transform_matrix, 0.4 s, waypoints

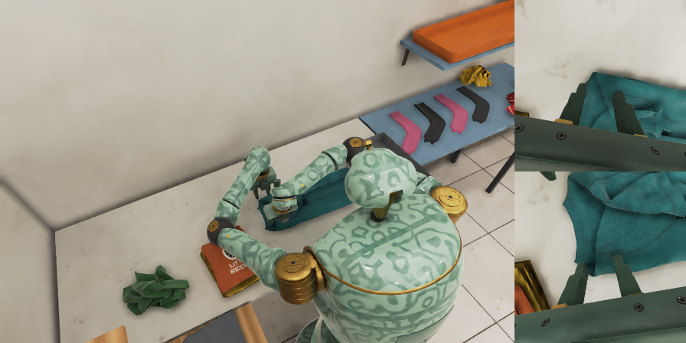R 427 139 859, 26 0 -97, -5 -100 -1, 37. L 557 142 859, 0 0 -100, -5 -100 0, 38. Base. Camera -194 434 1914, 62 -23 -75, -42 -91 -6
right matrix: 0.964 -0.053 0.259 0.427 -0.055 -0.998 -0.001 0.139 0.259 -0.013 -0.966 0.859; gripper: 0.037
left matrix: 0.999 -0.054 0.000 0.557 -0.054 -0.999 -0.004 0.142 0.000 0.004 -1.000 0.859; gripper: 0.038
base: 0.000 0.000 0.000

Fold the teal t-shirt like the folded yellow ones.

right matrix: 0.964 -0.055 0.258 0.419 -0.046 -0.998 -0.043 0.146 0.260 0.030 -0.965 0.822
left matrix: 0.999 -0.052 0.010 0.557 -0.052 -0.997 -0.050 0.138 0.012 0.049 -0.999 0.821
